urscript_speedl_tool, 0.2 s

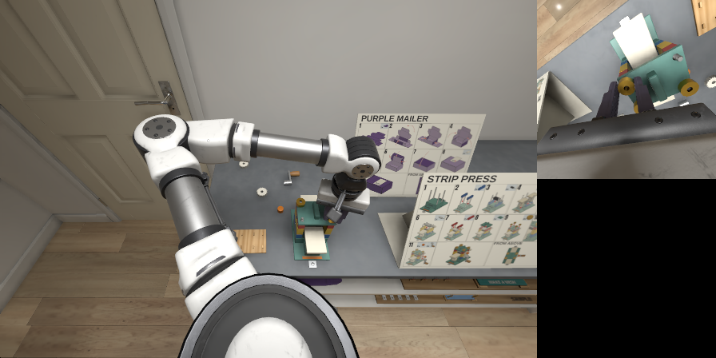R 175 515 297, 0 100 0, -96 0 29, 26. Base. Head 0 50. Camera 670, 0 77 64, 100 0 0

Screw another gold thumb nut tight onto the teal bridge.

speedl(in_tool([0.005, -0.001, 0.001, 0.00, 0.00, 2.02]), a=5)
rq_move(209)
set_base([0.000, 0.000, 0.00])
set_head([0.00, 0.00])
